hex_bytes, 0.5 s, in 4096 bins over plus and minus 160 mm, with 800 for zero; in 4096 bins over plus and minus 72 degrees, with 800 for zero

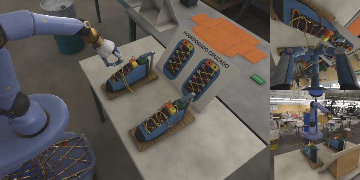R -73 643 673, 59 81 3, 74 -55 38, 0, tips 0 -10 133, 9 5 132, -3 3 133. Base. Camera 856, 0 79 61, 100 0 0

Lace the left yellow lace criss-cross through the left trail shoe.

87B6BAAA17BA7EE872FF0800800800800800800800800800800800800
